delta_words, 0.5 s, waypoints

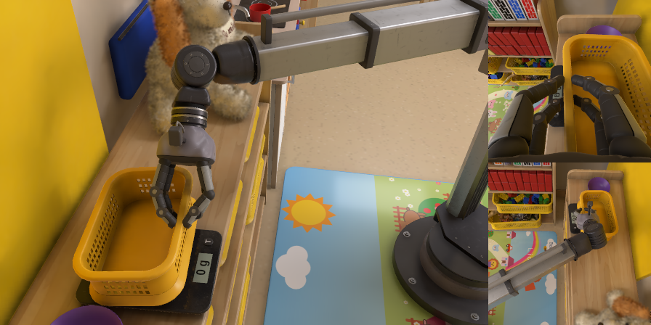R -102 546 500, -7 69 -73, -100 0 10, 7, tips 18 -13 146, 18 10 147, -18 8 146, -18 -5 145. Camera 1397, 0 65 76, 100 0 0

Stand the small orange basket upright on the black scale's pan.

R down 27 tipleft 1 close 7t500521489i500466478m500469482r500526484
